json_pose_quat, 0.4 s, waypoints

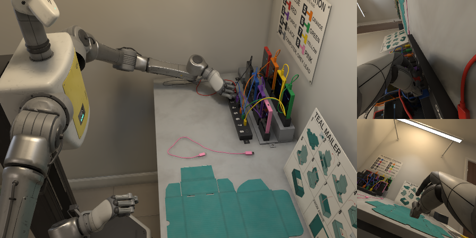R 275 -237 99, 84 31 -44, 47 -2 88, 9, tips 17 33 122, 18 68 124, 7 47 81, -11 44 71. L 734 385 47, 87 4 -49, -6 100 -2, 2, tips 18 -38 122, 19 -64 124, 7 -49 68, -11 -47 60. Base. Camera 398 -912 1025, 3 76 -65, 100 -8 -4
{"right": {"position": [0.275, -0.237, 0.099], "rotation": [0.262, 0.546, 0.649, 0.460], "gripper": 0.009, "thumb": [0.017, 0.033, 0.122], "index": [0.018, 0.068, 0.124], "middle": [0.007, 0.047, 0.081], "ring": [-0.011, 0.044, 0.071]}, "left": {"position": [0.734, 0.385, 0.047], "rotation": [0.505, -0.030, 0.862, 0.004], "gripper": 0.002, "thumb": [0.018, -0.038, 0.122], "index": [0.019, -0.064, 0.124], "middle": [0.007, -0.049, 0.068], "ring": [-0.011, -0.047, 0.060]}, "base": [0.000, 0.000, 0.000]}

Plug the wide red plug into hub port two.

{"left": {"position": [0.734, 0.384, 0.046], "rotation": [0.506, -0.030, 0.862, 0.004], "gripper": 0.000, "thumb": [0.020, -0.061, 0.112], "index": [0.023, -0.040, 0.110], "middle": [0.007, -0.050, 0.066], "ring": [-0.011, -0.048, 0.058]}}
